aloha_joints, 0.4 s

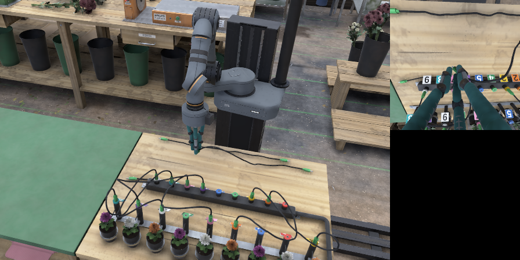R joints 53 -62 14 126 -6 43 -57, 446 -64 926, 4 6 -100, -78 63 0, 15. Torso joints 729. Base. Camera 1415 286 1861, -73 -27 -63, -36 93 2
[0.920, -1.077, 0.247, 2.195, -0.113, 0.756, -0.990, 0.12, 0.729, 0.000, 0.000, 0.000]

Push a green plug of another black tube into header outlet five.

[0.987, -1.078, 0.294, 2.138, 0.316, 0.706, -1.187, 0.00, 0.729, 0.000, 0.000, 0.000]
